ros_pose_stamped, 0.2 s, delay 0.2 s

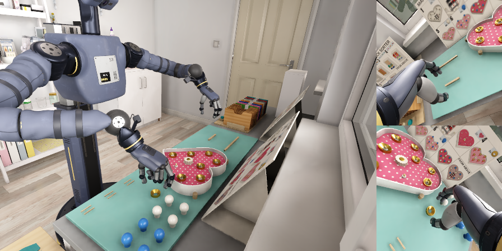R 517 -255 67, 0 0 -100, 96 27 0, 54, tips 15 12 124, 24 81 125, 7 82 126, -10 41 66, -21 39 59. L 521 245 142, 0 0 -100, -99 16 0, 56, tips 15 -11 124, 24 -82 126, 6 -82 125, -10 -40 66, -22 -39 59. Base. Camera 804 -716 489, -35 85 -39, 92 40 6
right_pose: {position: {x: 0.5172, y: -0.2554, z: 0.0666}, orientation: {x: 0.605, y: 0.796, z: -0.001, w: 0.001}}
right_gripper: {position: 0.0544}
right_thumb: {thumb_x: 0.0151, thumb_y: 0.0121, thumb_z: 0.1239}
right_index: {index_x: 0.0238, index_y: 0.0811, index_z: 0.1255}
right_middle: {middle_x: 0.0067, middle_y: 0.0819, middle_z: 0.1258}
right_ring: {ring_x: -0.0097, ring_y: 0.0405, ring_z: 0.0656}
right_little: {little_x: -0.0214, little_y: 0.0387, little_z: 0.0594}
left_pose: {position: {x: 0.5212, y: 0.2449, z: 0.1423}, orientation: {x: -0.647, y: 0.763, z: 0.002, w: 0.001}}
left_gripper: {position: 0.0559}
left_thumb: {thumb_x: 0.0154, thumb_y: -0.0112, thumb_z: 0.1243}
left_index: {index_x: 0.0236, index_y: -0.0819, index_z: 0.1256}
left_middle: {middle_x: 0.0064, middle_y: -0.0824, middle_z: 0.1254}
left_ring: {ring_x: -0.0102, ring_y: -0.0404, ring_z: 0.0660}
left_little: {little_x: -0.0216, little_y: -0.0386, little_z: 0.0592}
base: {forward: 0.0000, left: 0.0000, turn_left: 0.000}

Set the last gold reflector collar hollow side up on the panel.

right_pose: {position: {x: 0.5181, y: -0.2540, z: 0.0495}, orientation: {x: 0.606, y: 0.796, z: -0.001, w: 0.000}}
right_gripper: {position: 0.0432}
right_thumb: {thumb_x: 0.0151, thumb_y: 0.0181, thumb_z: 0.1249}
right_index: {index_x: 0.0238, index_y: 0.0761, index_z: 0.1255}
right_middle: {middle_x: 0.0067, middle_y: 0.0759, middle_z: 0.1258}
right_ring: {ring_x: -0.0097, ring_y: 0.0406, ring_z: 0.0655}
right_little: {little_x: -0.0209, little_y: 0.0389, little_z: 0.0586}
left_pose: {position: {x: 0.5213, y: 0.2447, z: 0.1423}, orientation: {x: -0.647, y: 0.763, z: 0.002, w: 0.001}}
left_gripper: {position: 0.0558}
left_thumb: {thumb_x: 0.0155, thumb_y: -0.0113, thumb_z: 0.1243}
left_index: {index_x: 0.0241, index_y: -0.0819, index_z: 0.1256}
left_middle: {middle_x: 0.0063, middle_y: -0.0818, middle_z: 0.1253}
left_ring: {ring_x: -0.0102, ring_y: -0.0406, ring_z: 0.0659}
left_little: {little_x: -0.0210, little_y: -0.0387, little_z: 0.0594}
